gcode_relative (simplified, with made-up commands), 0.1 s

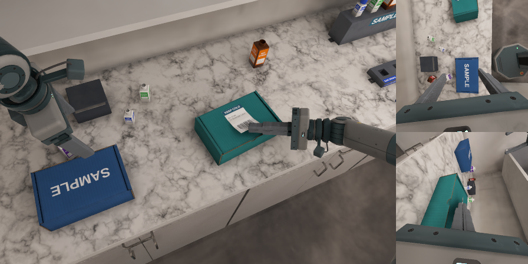R 535 -598 106, 70 65 -30, 42 -4 91, 0. L 655 -139 338, 12 -18 -98, -99 8 -14, 100. Base. Camera 267 -146 872, 39 -33 -86, -58 -82 5

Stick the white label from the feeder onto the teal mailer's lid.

T1 G91 G1 X0.0 Y0.0 Z0.0 A0.0 B0.0 C0.0 S15.1
